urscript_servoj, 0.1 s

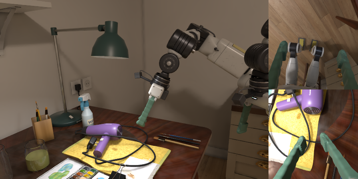R joints -5 146 63 100 -75 7 -2, 741 -308 105, 42 -10 -90, -42 -90 -9, 35. L joints 170 0 -86 102 -84 40 -164, 457 -27 115, -9 0 -100, 0 -100 0, 124. Torso joints 122. Camera 946 408 441, -23 -94 -27, -97 25 -4
servoj([-0.0811, 2.5485, 1.0947, 1.7397, -1.3087, 0.1215, -0.0301]) # right
rq_move(182) # right
servoj([2.9599, 0.0063, -1.4965, 1.7835, -1.4703, 0.6940, -2.8688]) # left
rq_move(0) # left
set_torso([0.122])

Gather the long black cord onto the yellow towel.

servoj([-0.0600, 2.5345, 1.0253, 1.6481, -1.3244, 0.2209, -0.0439]) # right
rq_move(176) # right
servoj([2.9582, 0.0064, -1.4973, 1.7844, -1.4693, 0.6927, -2.8681]) # left
